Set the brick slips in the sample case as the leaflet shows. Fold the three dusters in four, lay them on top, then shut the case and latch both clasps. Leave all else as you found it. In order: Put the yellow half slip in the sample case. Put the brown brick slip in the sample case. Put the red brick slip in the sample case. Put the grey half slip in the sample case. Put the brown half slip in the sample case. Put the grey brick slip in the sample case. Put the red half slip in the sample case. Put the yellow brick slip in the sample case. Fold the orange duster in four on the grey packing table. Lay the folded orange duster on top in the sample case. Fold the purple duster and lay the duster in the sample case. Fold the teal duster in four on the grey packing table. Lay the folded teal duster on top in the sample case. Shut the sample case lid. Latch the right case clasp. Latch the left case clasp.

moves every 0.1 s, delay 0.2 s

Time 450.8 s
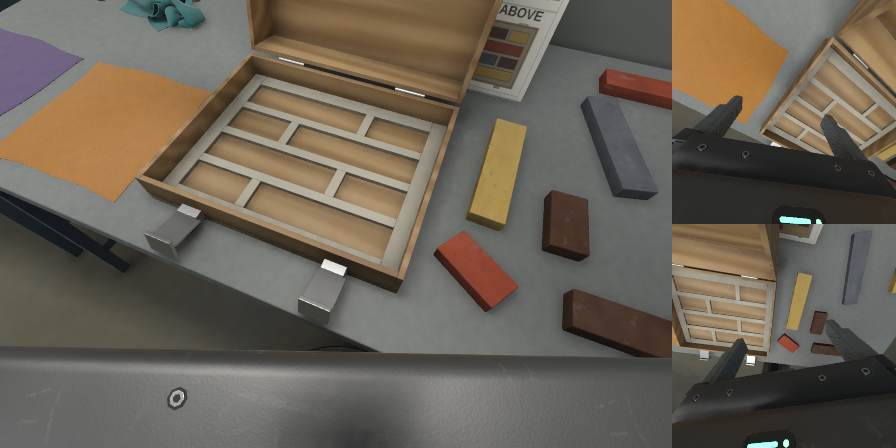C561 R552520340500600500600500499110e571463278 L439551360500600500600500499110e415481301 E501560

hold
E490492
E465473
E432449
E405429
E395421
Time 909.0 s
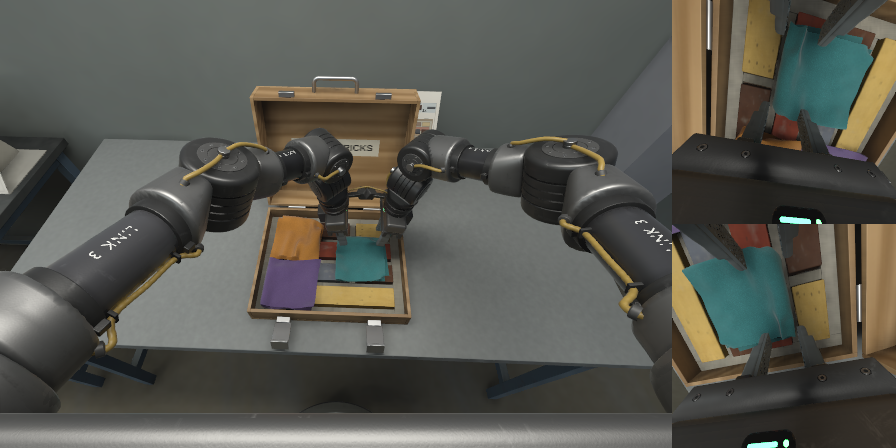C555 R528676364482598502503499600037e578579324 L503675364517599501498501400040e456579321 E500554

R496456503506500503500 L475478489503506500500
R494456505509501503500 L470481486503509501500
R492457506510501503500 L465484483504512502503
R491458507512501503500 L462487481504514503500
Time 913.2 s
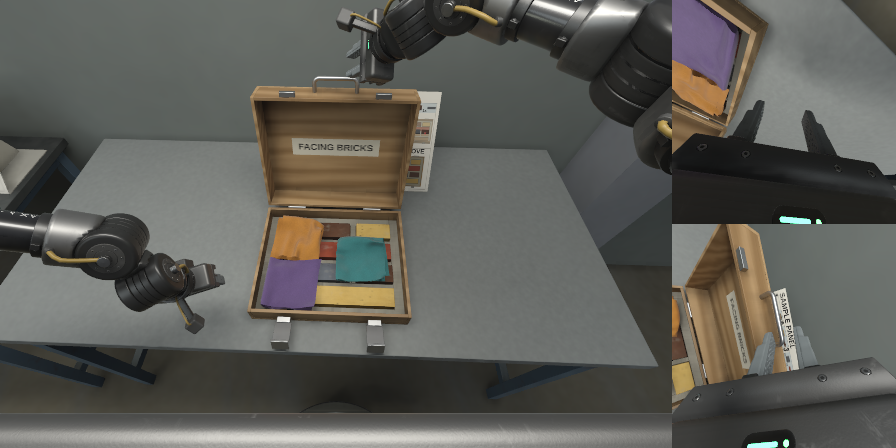C555 R505587413458563566501428570027e583541328 L426667323502591541404514474053e369568299 E500554

R497511506 L494505496504505503500e488509483
R497510504 L495504497503504502500e492507486
R497507502 L496503498502503502500
R499504501
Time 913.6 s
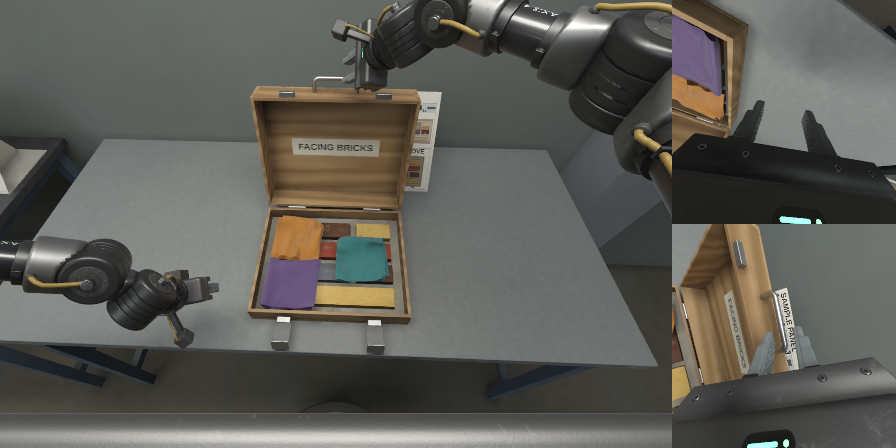C555 R504591415459563566501428570027e579544329 L422669322501589546402510483053e363573291 E500554

hold
R501500500
hold
hold
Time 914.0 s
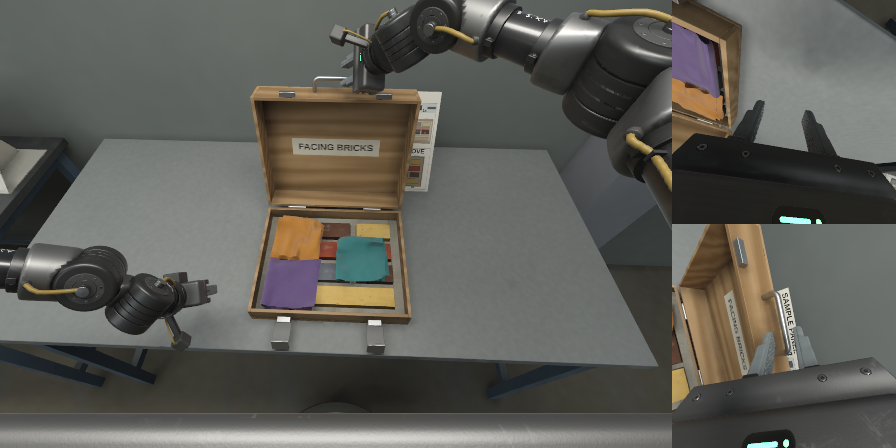C555 R503594416459563566502428570027e578546329 L421670321501588548401509486053e362574289 E500554

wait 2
R499500502
R499501504
R498502505
R497502505
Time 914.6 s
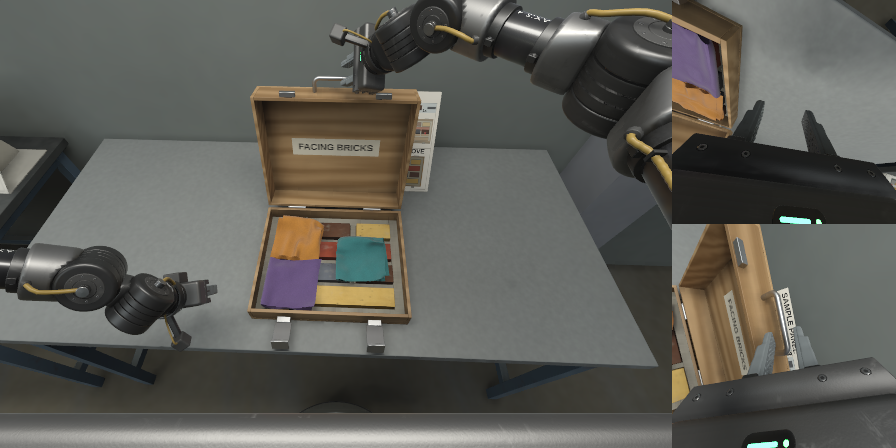C555 R503593416459563566502428570027e578546329 L421670321501588548401509486053e361574289 E500554

R497502505
R498502505
R498502505
R498502504
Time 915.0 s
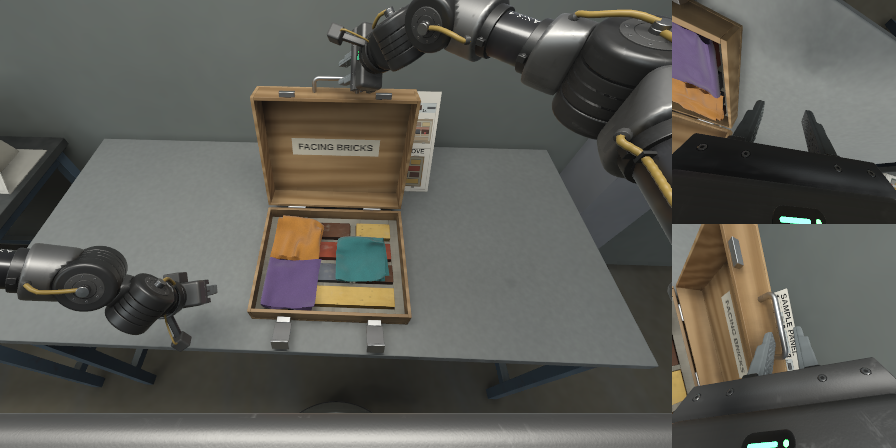C555 R502594418458563566501428570027e575546329 L421670321501588548401509486053e361574289 E500554

R497503504
R497503504
R497503504
R498503504
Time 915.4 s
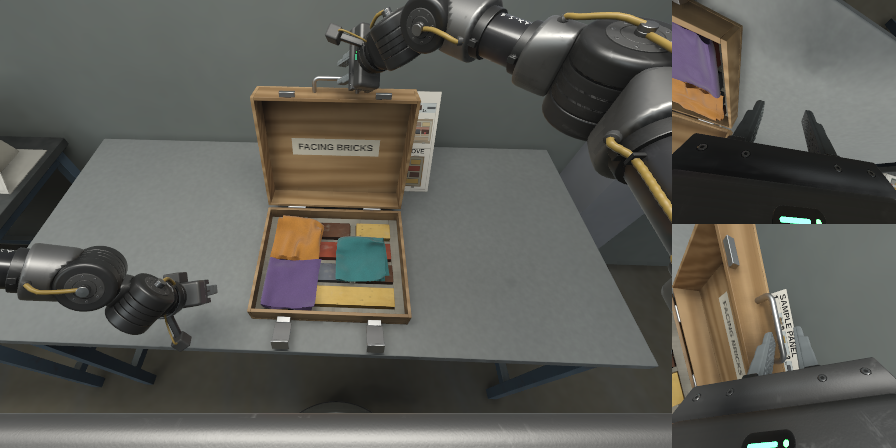C555 R501595420458563566502428570027e572547330 L421670321501588548401509486053e361574289 E500554

R498504504500500501497
R501499500500500500500
hold
hold
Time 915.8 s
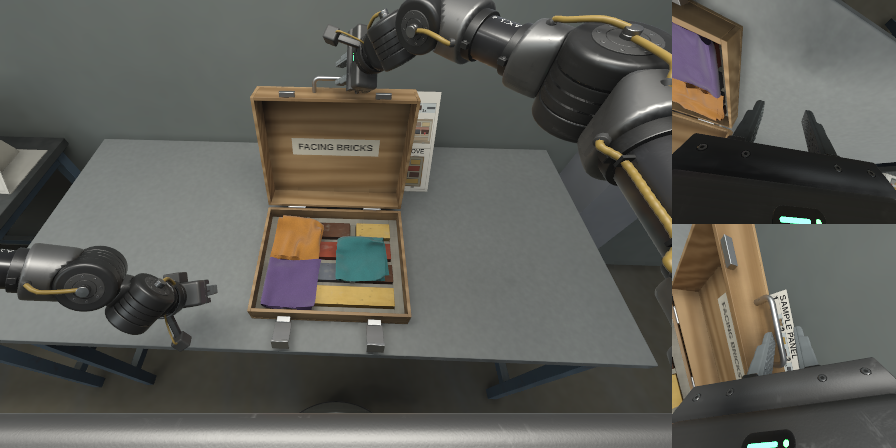C555 R500596422458563566502428570027e570548330 L421670321501588548401509486053e361574290 E500554

hold
R501497501
hold
R501498501501500501497
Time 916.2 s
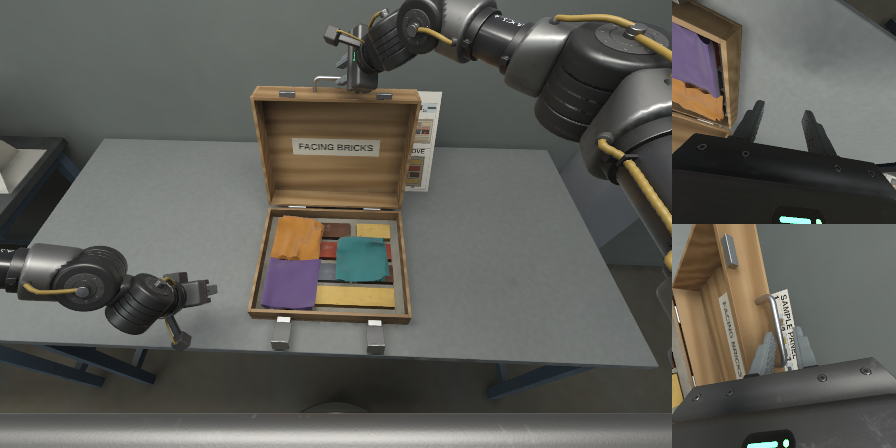C555 R500596421459564565501429570025e571547330 L421670321501588548401509486053e362574289 E500554

R501500500
R502501499501501501500
R502502499
R501504499
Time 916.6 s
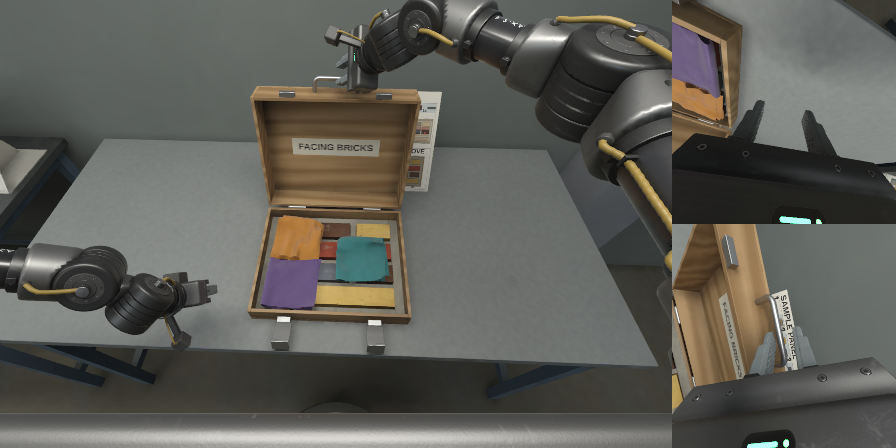C555 R500596421458563565502429570023e572548330 L421670321501588548401509486053e362574289 E500554

R499504500
R498504502
R497504504
R497504504
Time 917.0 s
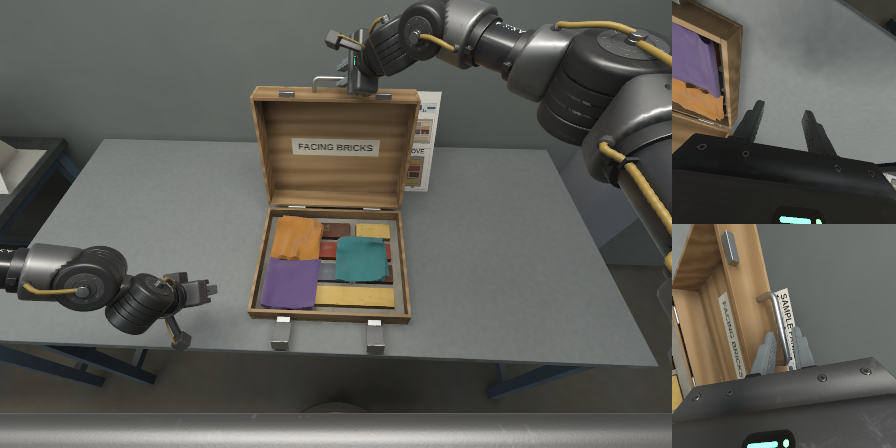C555 R500598421458562566503428570022e572549330 L421670321501588548401509486053e361574289 E500554

R497503503
R498504503
R498504504
R498504504
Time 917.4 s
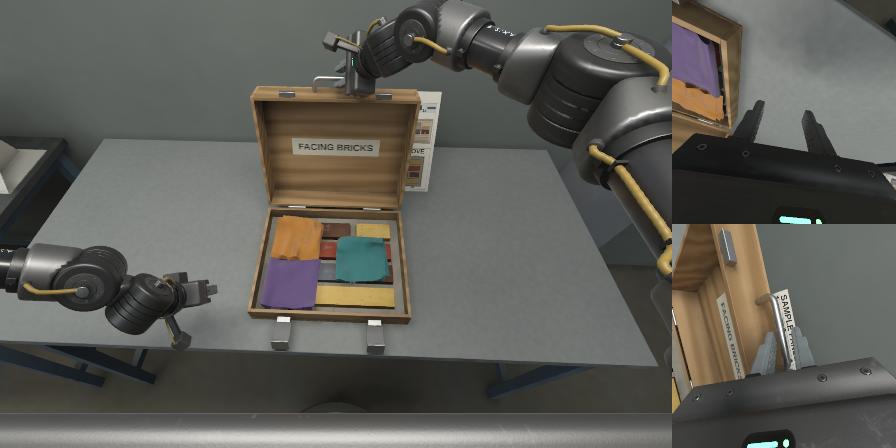C555 R499599422458562566503428569022e570550330 L421670321501588548401509486053e362574289 E500554

R498502503
R499501501
hold
hold
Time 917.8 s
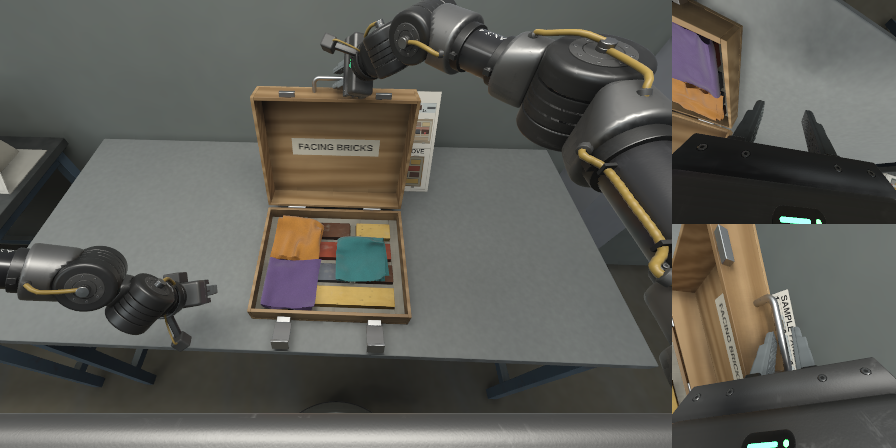C555 R498601424458562566503428570022e567551330 L421670321501588548401509486053e361574289 E500554

hold
hold
R500500500501500500496
hold
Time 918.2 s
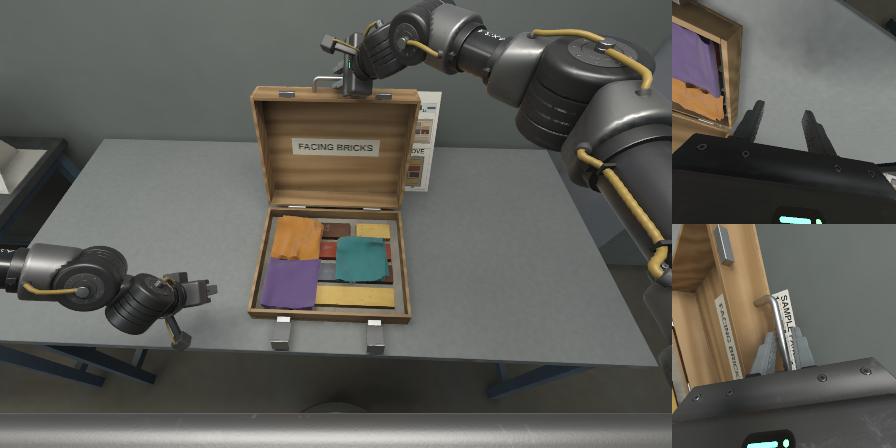C555 R498601424458562566503428570022e567551330 L421670321501588548401509486053e361574289 E500554

hold
R501499500500500500496
hold
R500499500500500500496
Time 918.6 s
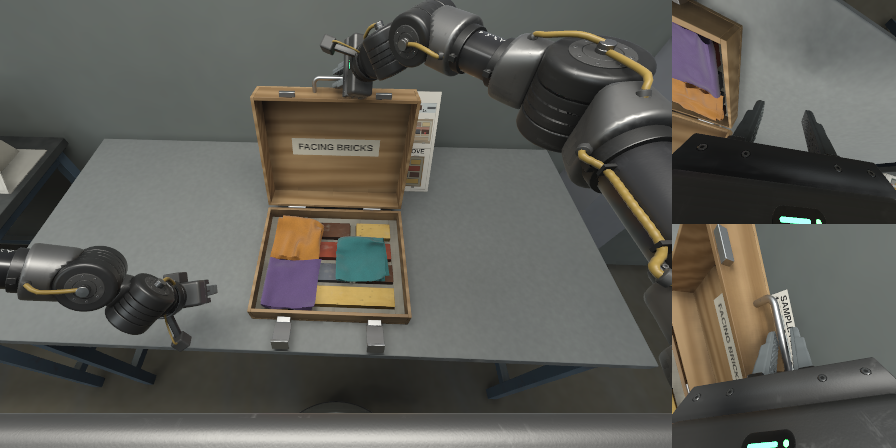C555 R498601424458562567503428569014e567551330 L421670321501588548401509486053e361574289 E500554

hold
R500498501500500501497
hold
hold
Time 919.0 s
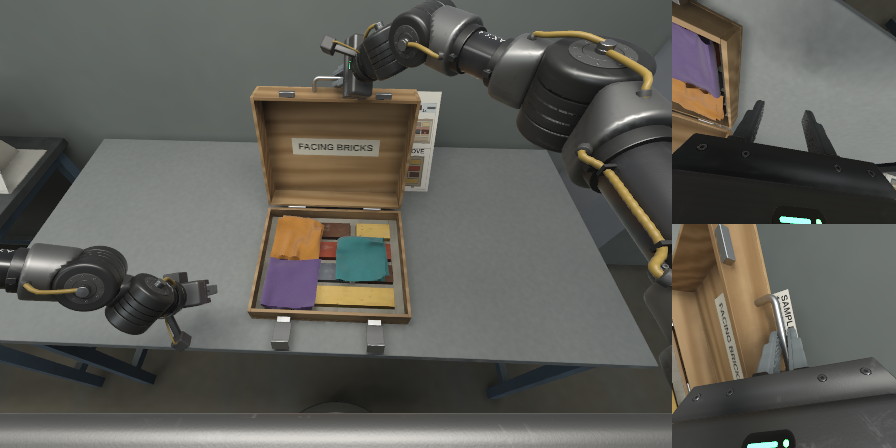C555 R498601424458562566503428569010e567551330 L421670321501588548401509486053e361574289 E500554

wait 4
R500498498500500500500
R500498495499500500500
R499497489498500500500
R499497484497500500500
R499496479497500500500
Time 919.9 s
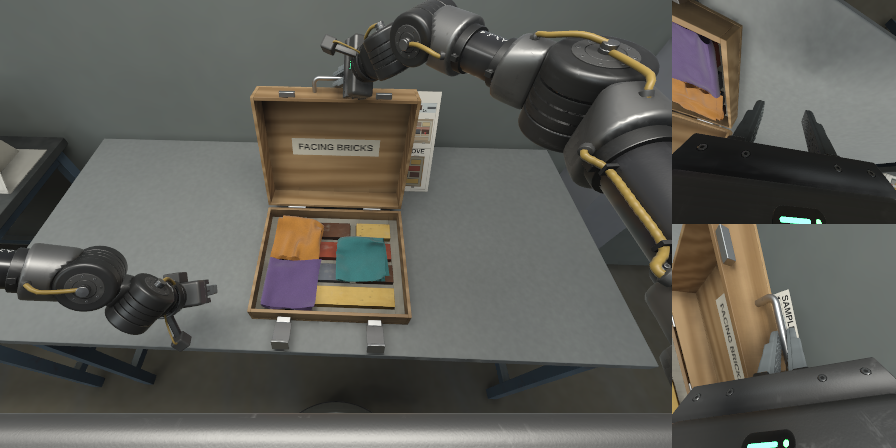C555 R498601423458563566503429570010e568551329 L421670321501588548401509486053e362574289 E500554

R499496477496500500500
R499496474495499500500
R499497472493499500500
R499498470493500500500
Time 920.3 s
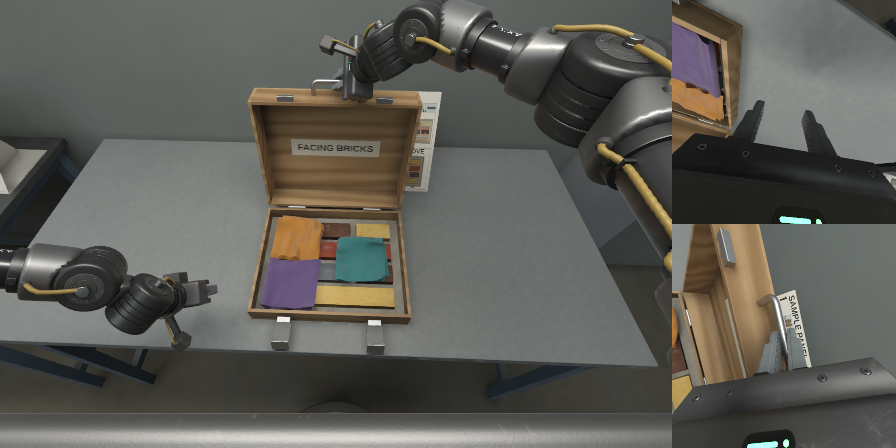C555 R498599417458565564503431572010e573550330 L421670321501588548401509486053e361574289 E500554

R499499470493500500500e510491498
R498500469494499500500
R498500470494499501500
R498502470493500501500
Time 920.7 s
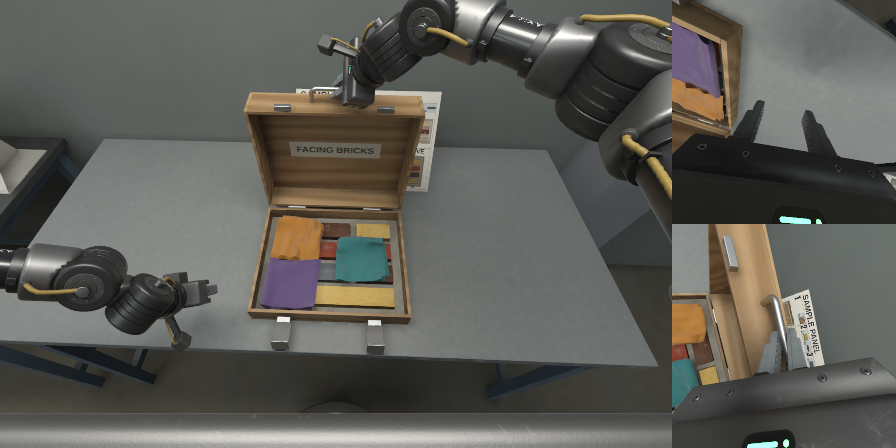C555 R498597404458570558503438578010e578546329 L421670321501588548401509486053e361574289 E500554

R498502471493500500500
R498503470493500500500
R498504470494500501500
R498505470494500501500
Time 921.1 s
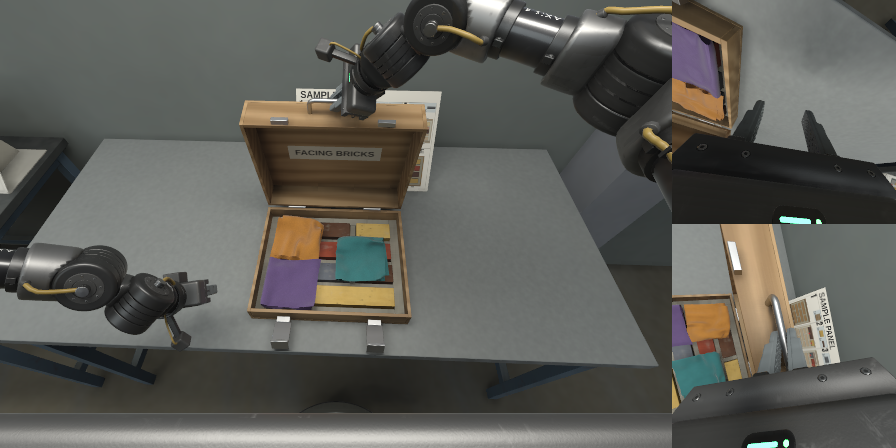C555 R497597392458574552503444583010e581545328 L421670321501588548401509486053e361574289 E500554

R498506470494499501500
R498507471494500501500
R498507472494500501500
R498508472494500500500
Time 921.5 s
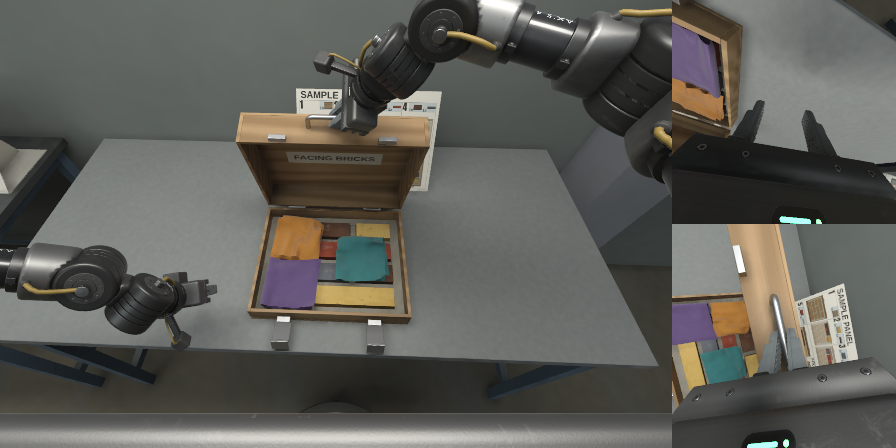C555 R497598380457578546503451587010e584545328 L421670321501588548401509486053e361574289 E500554

R498509471495500500500e503500499
R498510471495500501500
R498511472495500501500
R498512473495500501500
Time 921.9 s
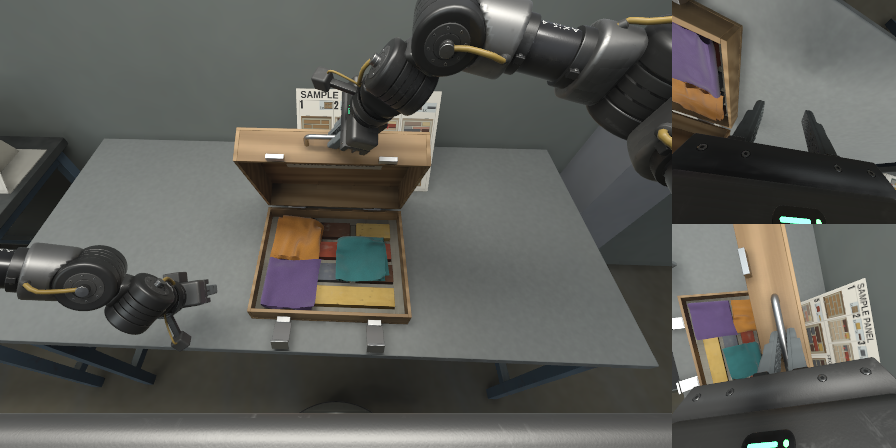C555 R497601368457581540503457590010e586546327 L421669321501588548401509486053e361574289 E500554

R498513473496500500500
R498513474497500500500
R497514474497500501500
R497515475
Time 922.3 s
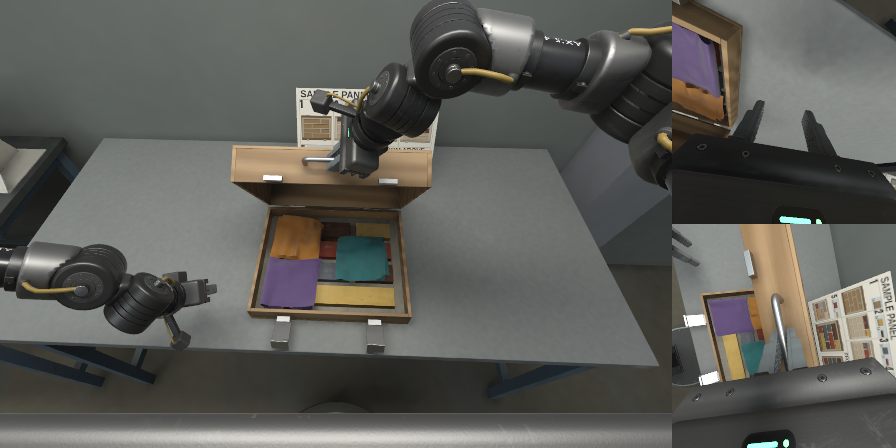C555 R496605357457583535503463593010e586547327 L421669321501588548401509486053e361574289 E500554

R497516475
R497517476
R497517477
R497516479
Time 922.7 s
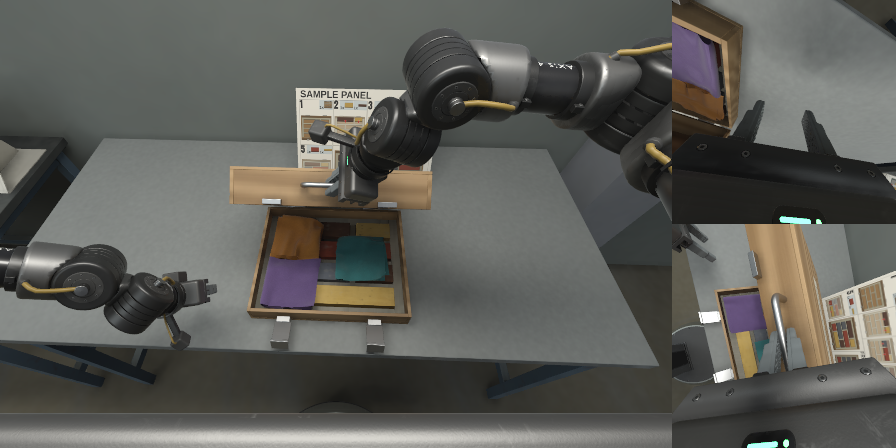C555 R496611347457584533503465594010e586552328 L421669321501588548401509486053e361574289 E500554

R498514482
R498512486
R498510488
R498508492
